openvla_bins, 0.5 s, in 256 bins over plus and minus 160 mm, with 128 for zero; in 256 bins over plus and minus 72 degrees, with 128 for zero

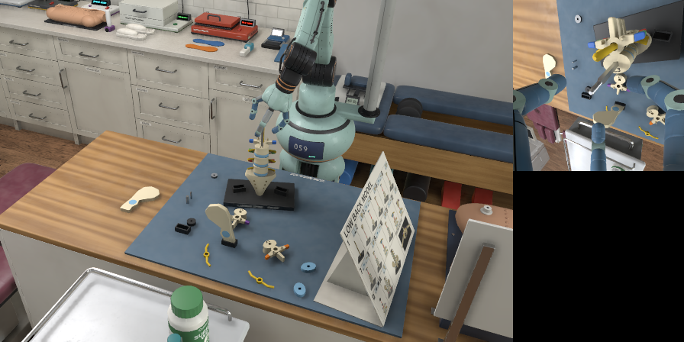R 19 -139 1508, -41 70 59, 61 69 -39, 75, tips 0 -49 147, 38 22 147, -38 22 147. Base. Camera 1054, 3 -82 -57

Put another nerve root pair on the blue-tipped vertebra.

113 121 78 97 193 153 69 128 145 128 119 123 128 136 124 128 128 128 128
